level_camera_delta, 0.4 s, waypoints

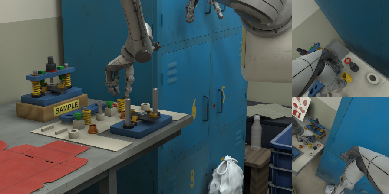R 209 154 1772, 7 99 -14, -84 14 52, 104, tips 9 -10 133, 25 112 135, 7 113 135, -11 113 131. L -89 396 1623, 0 100 0, 73 0 -68, 36, tips 14 -25 134, 26 -77 136, 7 -77 135, -11 -43 71. Camera 466, 0 25 97, 100 1 0

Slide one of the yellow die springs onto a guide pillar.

R500500500 L500526501500500500501t500500500r500500499
